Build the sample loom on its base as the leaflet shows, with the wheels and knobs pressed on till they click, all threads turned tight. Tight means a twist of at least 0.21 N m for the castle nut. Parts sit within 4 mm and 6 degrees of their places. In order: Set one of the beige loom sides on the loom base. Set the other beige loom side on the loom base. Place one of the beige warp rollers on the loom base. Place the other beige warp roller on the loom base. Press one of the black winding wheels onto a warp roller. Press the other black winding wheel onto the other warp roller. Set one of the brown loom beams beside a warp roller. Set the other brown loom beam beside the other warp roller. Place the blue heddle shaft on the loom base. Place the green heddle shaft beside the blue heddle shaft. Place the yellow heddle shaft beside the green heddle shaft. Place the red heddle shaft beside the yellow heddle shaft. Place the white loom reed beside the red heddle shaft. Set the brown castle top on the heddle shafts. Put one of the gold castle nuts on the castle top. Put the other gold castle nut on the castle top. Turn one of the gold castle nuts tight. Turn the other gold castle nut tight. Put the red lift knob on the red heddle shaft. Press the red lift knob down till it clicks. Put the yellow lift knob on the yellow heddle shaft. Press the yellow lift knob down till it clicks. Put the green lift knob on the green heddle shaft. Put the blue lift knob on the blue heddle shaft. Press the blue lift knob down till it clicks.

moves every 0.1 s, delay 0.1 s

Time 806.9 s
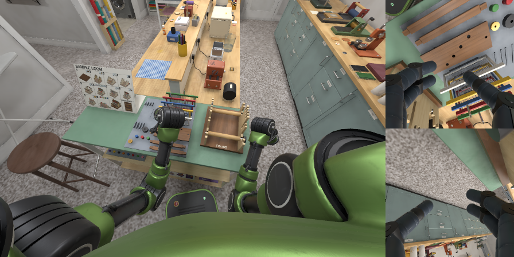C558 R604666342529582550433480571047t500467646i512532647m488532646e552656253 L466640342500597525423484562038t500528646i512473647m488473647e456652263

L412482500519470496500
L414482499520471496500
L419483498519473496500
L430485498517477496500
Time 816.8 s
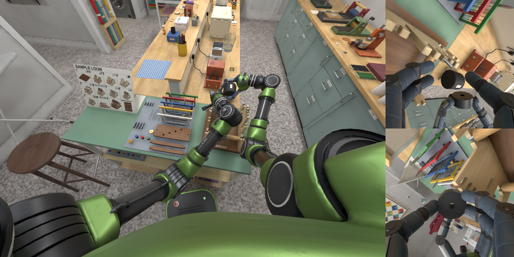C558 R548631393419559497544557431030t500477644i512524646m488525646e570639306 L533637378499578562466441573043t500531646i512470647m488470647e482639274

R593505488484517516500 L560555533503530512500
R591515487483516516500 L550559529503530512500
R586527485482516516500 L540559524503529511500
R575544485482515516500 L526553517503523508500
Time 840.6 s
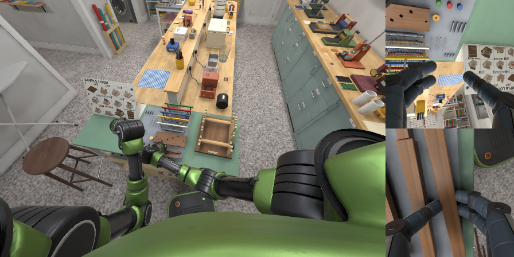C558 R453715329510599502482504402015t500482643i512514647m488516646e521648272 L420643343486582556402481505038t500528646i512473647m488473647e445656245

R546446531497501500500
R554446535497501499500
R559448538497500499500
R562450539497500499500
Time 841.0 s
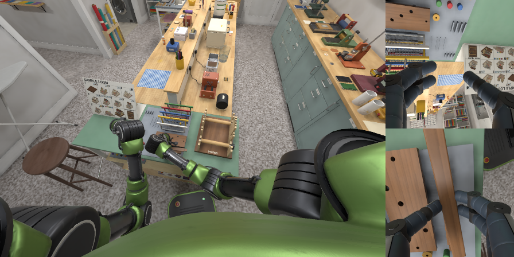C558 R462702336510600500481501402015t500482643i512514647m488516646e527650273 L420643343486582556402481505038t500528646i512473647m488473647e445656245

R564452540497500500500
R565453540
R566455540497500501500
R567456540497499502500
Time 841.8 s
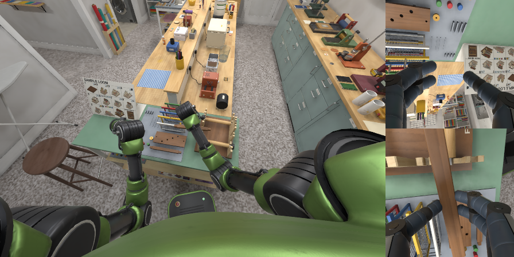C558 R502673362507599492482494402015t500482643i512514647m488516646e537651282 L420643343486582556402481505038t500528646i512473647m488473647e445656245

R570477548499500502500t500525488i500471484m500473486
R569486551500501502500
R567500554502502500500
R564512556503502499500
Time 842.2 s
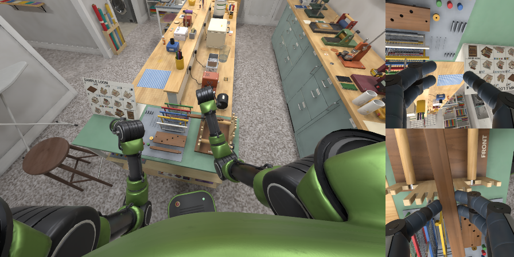C558 R523665377504599490482491402015t500482643i512514646m488515646e541648292 L420643343486582556402481505038t500528646i512473647m488473647e445656244

R559525556503502498500
R555535554503502497500
R547543547502502497500 L500499499
R538546538502502497500
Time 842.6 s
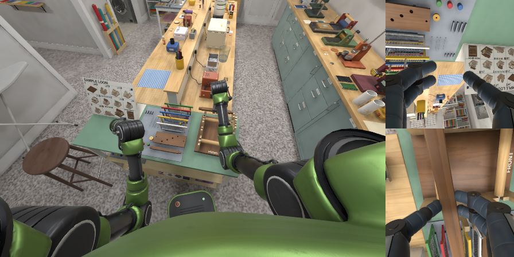C558 R542670394505600492480493402015t500482643i512513646m488515646e547644301 L419643343486582556402481505038t500528646i512473647m488473647e444656244

R525543526
R514537515
R506525506
Rt500525489
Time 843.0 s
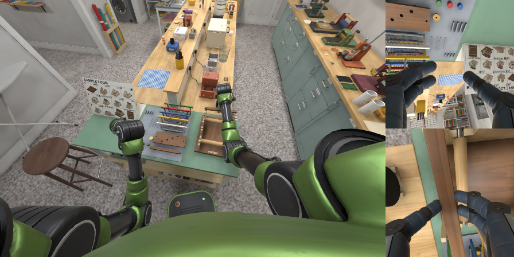C558 R552683404507599492478494403015t500482643i512513646m488515646e550641306 L419643343486582556402481505038t500528646i512473647m488473647e444656244

hold
hold
hold
hold
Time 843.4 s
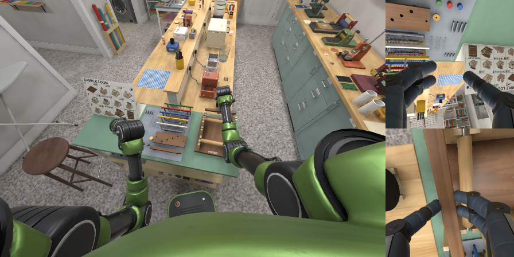C558 R552687405507599493478495403015t500481644i512513646m488514646e550641306 L420643343486582556402481505038t500528646i512473647m488473647e445656244

hold
hold
R499499499
hold
R499499499
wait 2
R498501499501504498500
R498503499502507497500
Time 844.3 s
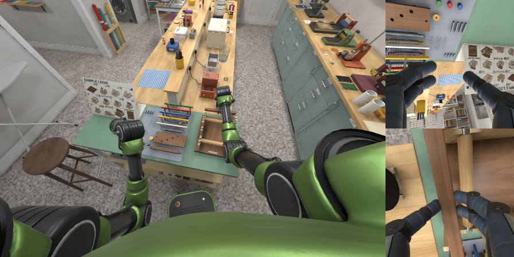C558 R552687405507600493478495403015t500481644i512512646m488514646e550641306 L419643343486582556402481505038t500528646i512473647m488473647e444656244

R498507499502507497500
R498511499
R499514499
R500515498
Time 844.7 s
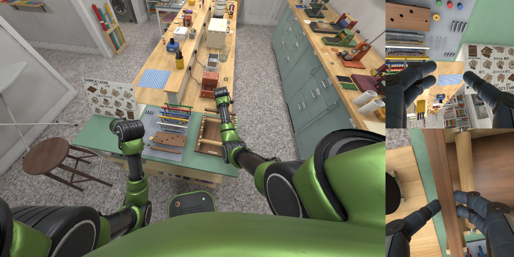C558 R552689405509599494472497404015t500481644i512512646m488514646e549641305 L420643343486582556402481505038t500528646i512473647m488473647e445656244

R500511498
hold
hold
hold
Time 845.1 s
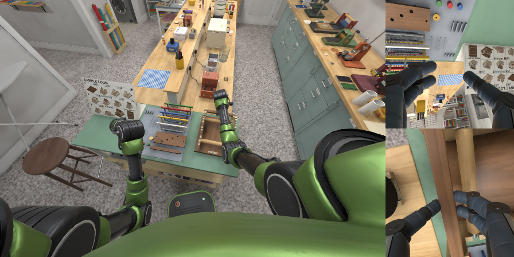C558 R552693405510599494471497404015t500481644i512512646m488514646e549642305 L419643343486582556402481505038t500528646i512473647m488473647e444656244

hold
Rt500514495i500486494m500487495
Rt500501500i500499500m500500501
Rt500499500i500501500m500501500
R500500499t500498500i500503500m500503500
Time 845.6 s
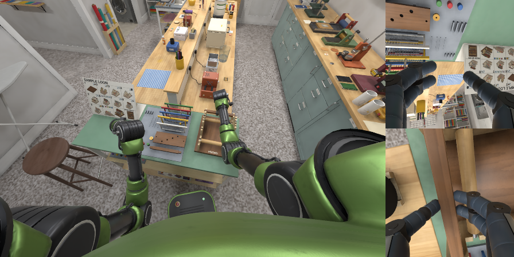C558 R551693405510599494471497404018t500479645i512513646m488515647e549642305 L420643343486582556402481505038t500528646i512473647m488473647e445656244

Rt500497499i500503499m500503499
Rt500497500i500504500m500504500
Rt500497500i500503500m500503500
Rt500499500i500507500m500505500
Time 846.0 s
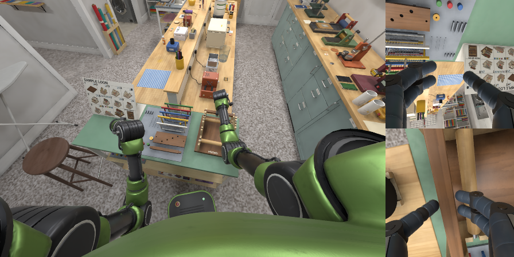C558 R551693405510599494471497404025t500476644i512517646m488519646e549642305 L419643343486582556402481505038t500528646i512473647m488473647e444656244

Rt500501500i500506500
Rt500501501
Rt500500501m500502501
hold
Ri500501500
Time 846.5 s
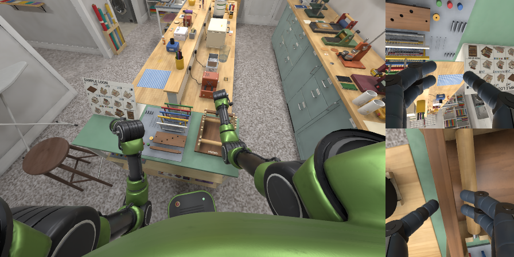C558 R552693405510599494471497404031t500475645i512524646m488524647e549642305 L419643343486582556402481505038t500528646i512473647m488473647e445656244

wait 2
R497487495i500499500 L500486499
R492476488i500499500 L500474499
R479470473500499499500 L501464499
R466471457499498499500t500501500m500499500 L501463498
R455475443497498500500 L500472498
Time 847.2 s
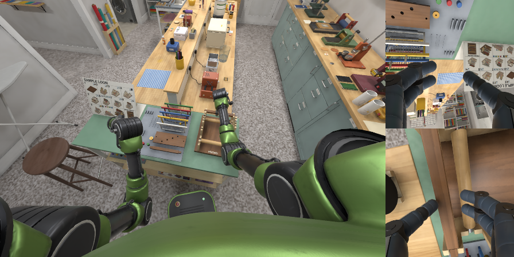C558 R550688403510599495472498404031t500475645i512523646m488524647e548643303 L419637343486582556402481505038t500528646i512473647m488473647e444655249

R450477435496499500500 L500483498
R449480429496500500500
R450482426495501500500
R454484423496502500500
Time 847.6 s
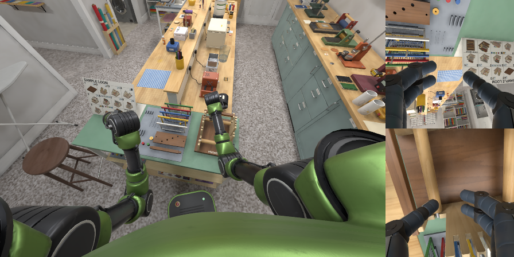C558 R536681385510599493473496404030t500476645i512523646m488523647e545649291 L420631343486582556402481504038t500528646i512473647m488473647e445654255

R455486423496504500500
R450493428497505500500
R442501436498504501500
R432511449499502502500
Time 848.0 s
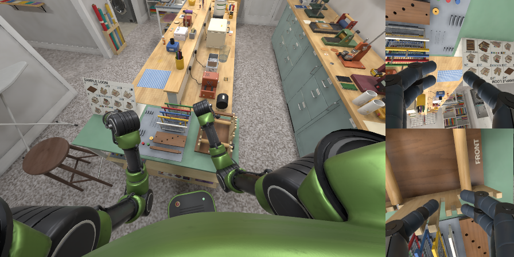C558 R523677365510599490471493405030t500476645i512523646m488523647e543653278 L420630343486582556402481505038t500528646i512473647m488473647e445654255

R426520460500500503500
R421527471501498503500
R420532477501497504500
R419534481502496505500
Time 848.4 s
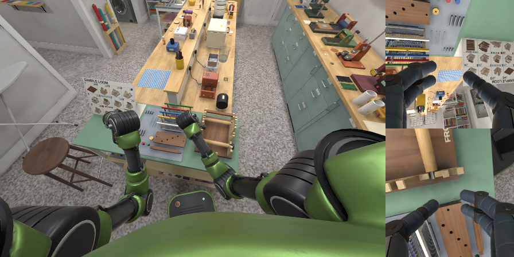C558 R500682349508599489470492405030t500476645i512523646m488523647e540653274 L420630343486582556402481504038t500528646i512473647m488473647e445654256

R420536483503495505500
R420538485504495505500
R422540485504494505500
R427542487505494506500
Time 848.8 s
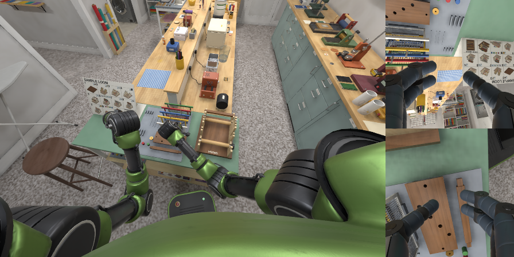C558 R476692344505600492474494404030t500476645i512523646m488523647e532651275 L420630343486582556402481504038t500528646i512473647m488473647e445654256

R435542488505494505500
R452540491505495504500
R468535493 L501499499
R484525496
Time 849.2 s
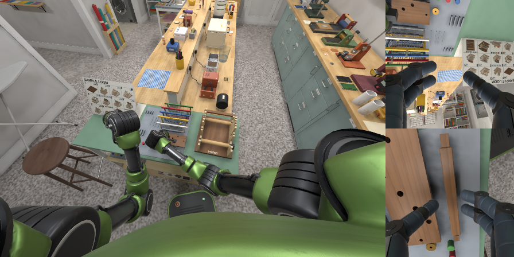C558 R455705340502600497480497402030t500476645i512523646m488523647e522648277 L420630343486582556402481504038t500528646i512473647m488473647e445654256

hold
hold
hold
hold
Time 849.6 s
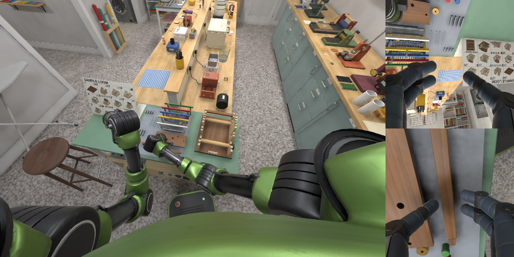C558 R451711340500600499482499402030t500476645i512523646m488523647e520647277 L420630343486582556402481505038t500528646i512473647m488473647e445654256

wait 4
R502500500
hold
hold
hold
R501506499501499500500
R500512499
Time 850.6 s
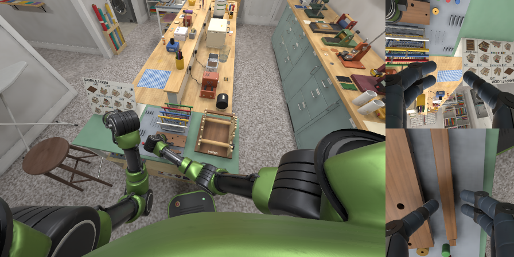C558 R451712340500600499482499402030t500476645i512523646m488523647e520647277 L420630343486582556402481505038t500528646i512473647m488473647e445654256

R500518499
R500518499
R500514499
hold
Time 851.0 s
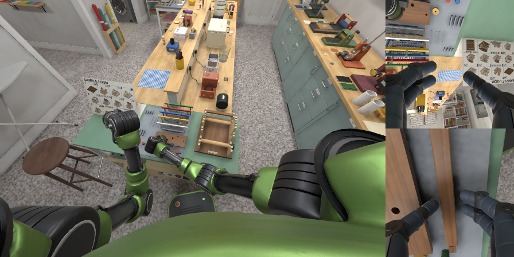C558 R451715340500600499483499402030t500476645i512523646m488523647e520647277 L420630343486582556402481505038t500528646i512473647m488473647e445654256

hold
Rt500504500i500497501m500495500
Rt500505500i500496501m500494500
Rt500505500i500495500
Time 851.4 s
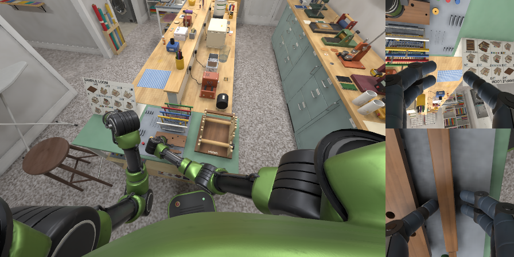C558 R450718340500600499483499402030t500476645i512523646m488523647e519647277 L420630343486582556402481505038t500528646i512473647m488473647e445654256

Rt500505500i500494500m500494500
Rt500505500i500494500m500494500
Rt500500499i500494500m500499500
Rt500507498i500495498m500494498
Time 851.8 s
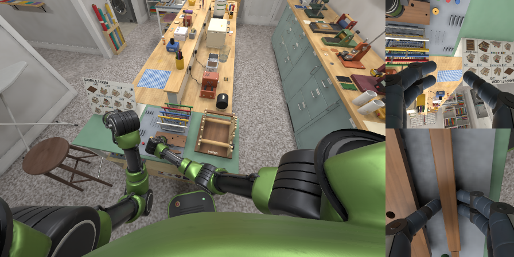C558 R450718340500600500483500402020t500480646i512518647m488517647e519647277 L420630343486582556402481505038t500528646i512473647m488473647e445654256

Rt500519492i500486494m500484494
Rt500530484i500478489m500476489
Rt500532482i500475488m500474487
Rm500473487
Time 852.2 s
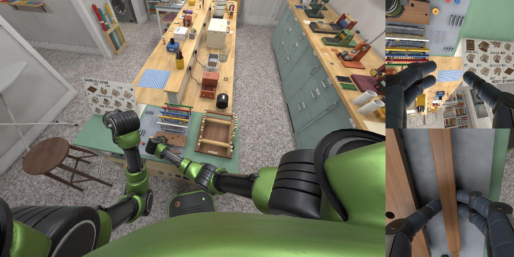C558 R450718340500600499483499402016t500483645i512516647m488516647e519647277 L420630343486582556402481505038t500528646i512473647m488473647e445654256

Ri500474487
Rt500529484
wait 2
R505487499
R512473498499501501500
R528460497498502501500
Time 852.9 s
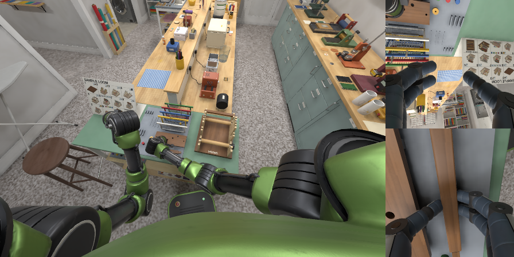C558 R450718340500600499483499402015t500484644i512516647m488516647e520647277 L420630343486582556402481505038t500528646i512473647m488473647e445654256

R545454495498503500500
R561453494497503499500
R570453492497504498500
R576456492497504498500
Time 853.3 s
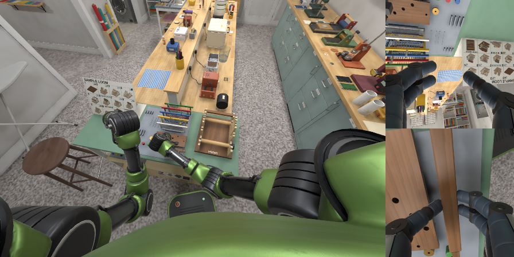C558 R461705339499600498480498402015t500484644i512516647m488516647e529651273 L420630343486582556402481505038t500528646i512473647m488473647e445654256

R579458491497504498500
R581463492
R583467493498502499500
R585473496
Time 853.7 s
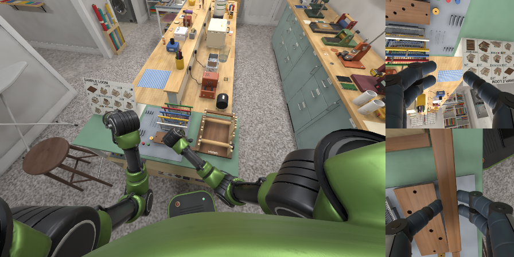C558 R484693337500600495476495403015t500484644i512516647m488516647e542655266 L420630343486582556402481505038t500528646i512473647m488473647e445654256

R587479498
R588485500
R588490501500499499500
R582493501501498500500
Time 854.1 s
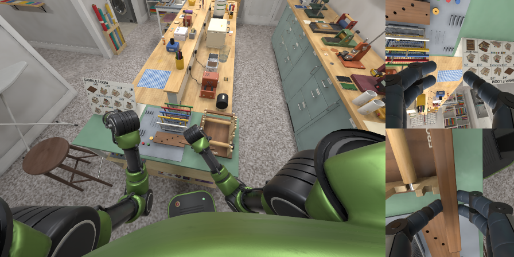C558 R510685336500600493475494403015t500484644i512516647m488516647e553656256 L420630343486582556402481505038t500528646i512473647m488473647e445654256

R573497501502497500500t500529485m500472486
R554503500502497501500
R536510500
R519510500501499501500
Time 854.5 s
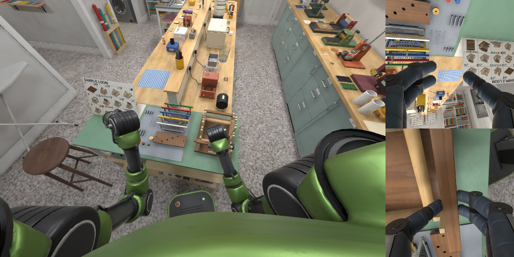C558 R533684337499600494478494403015t500484644i512516647m488516647e557655246 L420630343486582556402481505038t500528646i512473647m488473647e444654256

hold
R503503499
hold
hold
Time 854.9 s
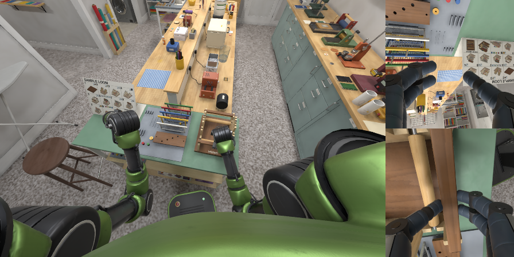C558 R537687337498600495479495402015t500484644i512516647m488516647e557655243 L420630343486582556402481505038t500528646i512473647m488473647e445654256

hold
hold
Rt500528485i500473486
hold
hold
R499499499
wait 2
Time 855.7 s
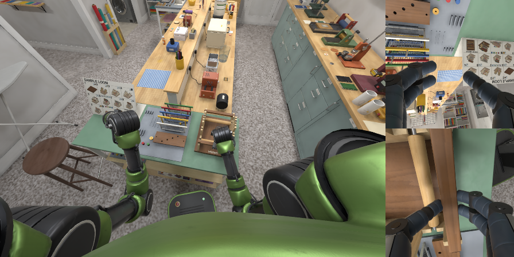C558 R537687337499600495479495402015t500484644i512516647m488516647e557655243 L420630343486582556402481505038t500528646i512473647m488473647e445654256

hold
R499502501500501500500
R498506502
R498510502
R498513501500501500500
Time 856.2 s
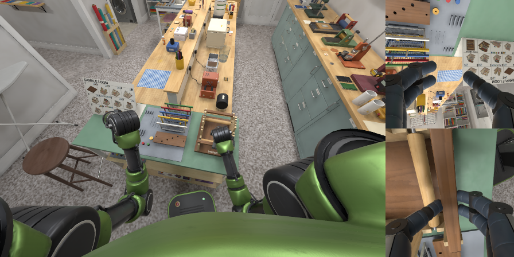C558 R537688338498600495478495403015t500484644i512516647m488516647e557655243 L420630343486582556402481505038t500528646i512473647m488473647e445654256

R499515500
R500515499
R500511499
hold
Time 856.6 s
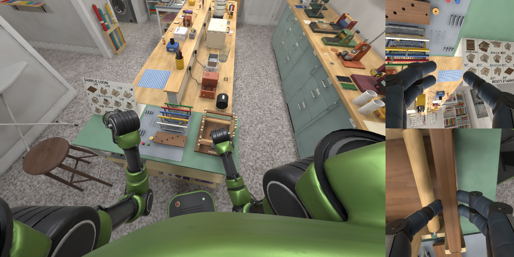C558 R536692338498600495477495403015t500484644i512516647m488516647e557655243 L420630343486582556402481505038t500528646i512473647m488473647e445654256

hold
hold
R500501499t500522490i500479490m500478490
Rt500508497i500493497m500492497
Rt500499500i500501500m500501500
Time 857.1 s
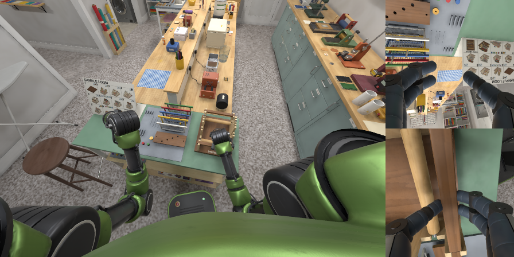C558 R536694338498600495477495403015t500483644i512516646m488516647e557655243 L420630343486582556402481505038t500528646i512473647m488473647e445654256

Rt500498500i500502500m500502500
Rt500497500i500503500m500503500
Rt500497500i500504500m500504500
Rt500494501i500506500m500506500
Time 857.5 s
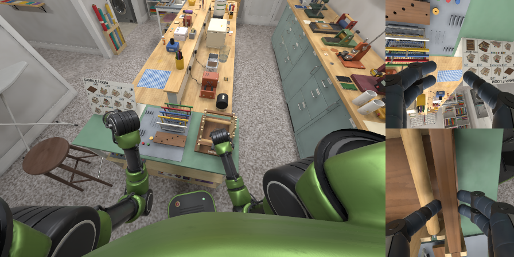C558 R536694338498600495477495403022t500480644i512519647m488519647e557655243 L420630343486582556402481505038t500528646i512473647m488473647e445654256

Rt500496501
hold
Ri500501500
hold
hold
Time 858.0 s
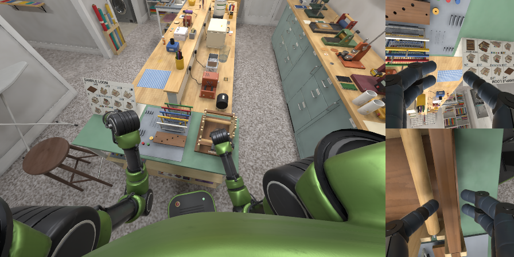C558 R536694338498600495477495403031t500476645i512524647m488524647e557655243 L420630343486582556402481505038t500528646i512473647m488473647e445654256

R496486501t500505500i500495500m500494499
R490473506499500501500
R475463517499500503500t500505500i500495500m500494500
R460460530499500505500t500501500i500499500m500499500
R446464541500500506500t500508497i500493498m500494498
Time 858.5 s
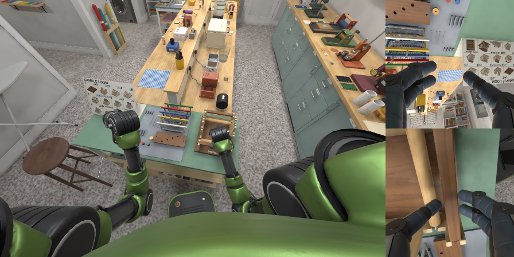C558 R534688340498600494477494403022t500480645i512520647m488519646e556656247 L420630343486582556402481505038t500528646i512473647m488473647e444654256

R438469549501500507500t500502500i500497500m500498500
R434476554502499507500t500508497i500494498m500493498
R432482557502499507500t500498502i500501501m500500501
R432487559502499507500m500501501
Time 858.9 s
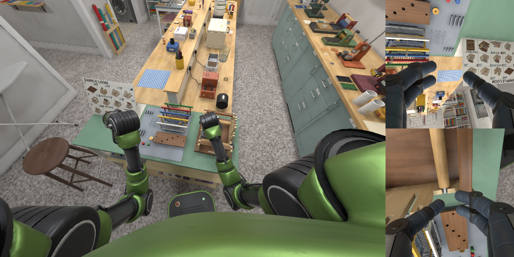C558 R519679351492600495478493403014t500484644i512516646m488516646e549655266 L420630343486582556402481505038t500528646i512473647m488473647e445654256

R433491560502499508500t500496502
R434494562501498508500
R435498563501498508500
R437502565501498508500
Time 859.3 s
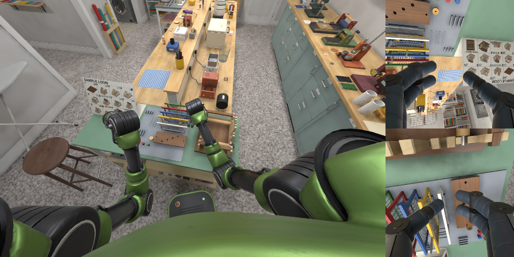C558 R498676370485599496479493402016t500483646i512516647m488516647e538650285 L420630343486582556402481504038t500528646i512473647m488473647e445654256

R439507565501499508500
R445514562501500507500
R453520557501500507500
R466526543500500505500
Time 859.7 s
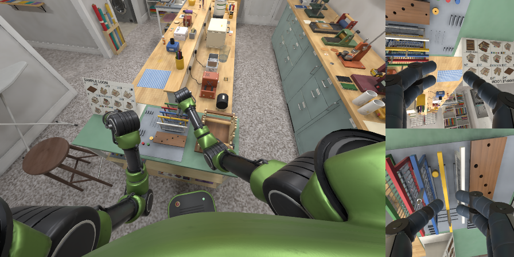C558 R477677392477597495482491402017t500482646i512516647m488516647e527639303 L420630343486582556402481504038t500528646i512473647m488473647e445654255

R479527529
R490521515
R497513506
hold
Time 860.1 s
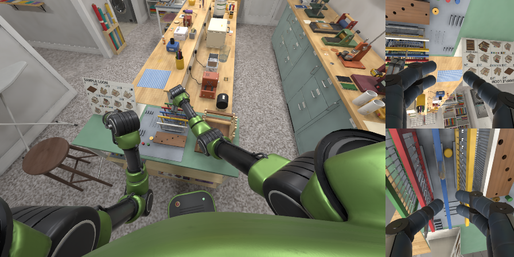C558 R468684403473596494483489402017t500482646i512516647m488516647e522629313 L420630343486582556402481505038t500528646i512473647m488473647e445654255

hold
hold
hold
hold
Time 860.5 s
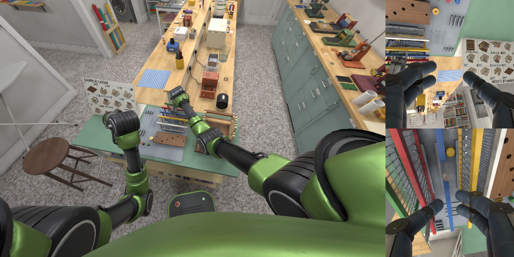C558 R467686404473596495483490402017t500482646i512516647m488516647e521628314 L420630343486582556402481505038t500528646i512473647m488473647e445654255

hold
R501504498499500496500
R500509498498499492500
R500516498498499492500
R500520498
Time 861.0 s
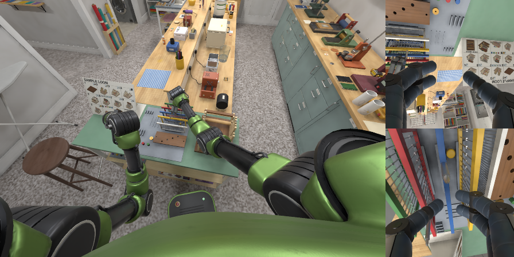C558 R467688404476597494482490402017t500482646i512516647m488516647e520627314 L420630343486582556402481505038t500528646i512473647m488473647e445654255

R500517499
R501510499
hold
Rt500505500i500496500m500496500
